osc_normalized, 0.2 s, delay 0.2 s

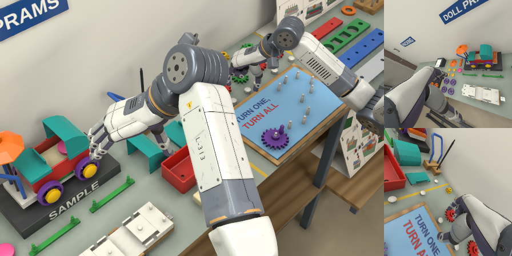R 422 -541 98, -1 0 -100, 98 -21 -1, 43, tips 15 7 124, 15 86 126, 6 44 75, -10 40 66, -21 39 59. L 625 -2 420, 0 0 -100, -100 0 0, 96, tips 15 12 123, 21 -106 124, 4 -106 125, -13 -107 122, -28 -104 102. Base. Camera 484 548 1074, 5 -68 -73, -100 -9 1

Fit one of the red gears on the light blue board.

[0.127, -0.162, -0.096, 0.003, -0.003, -0.074, 0.09, 0.000, 0.000, 0.000, 0.000, 0.000, 0.000, 0.000, 0.000, -0.007, 0.000, 0.000, 0.000, 0.000, 0.000, 0.000, 0.000, 0.000, 0.000, 0.000, 0.000, 0.000, -1.00, 0.000, 0.000, 0.000, 0.000, 0.000, 0.000, 0.000, 0.000, 0.000, 0.000, 0.000, 0.000, 0.000, 0.000, 0.000, 0.000, 0.000, 0.000]
